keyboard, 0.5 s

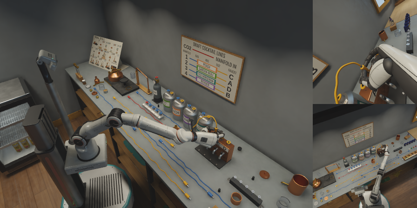R 347 1036 1027, 57 33 76, 79 6 -62, 2, tips 25 49 154, 28 82 157, 9 64 89, -14 61 80, -32 60 72. Base. Camera 2029, -4 61 79, 100 6 0

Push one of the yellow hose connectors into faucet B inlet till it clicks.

> r9 x2 thumb -1 -10 5 index -2 9 6 middle 0 0 -1 ring 0 1 -1 little -1 0 -1
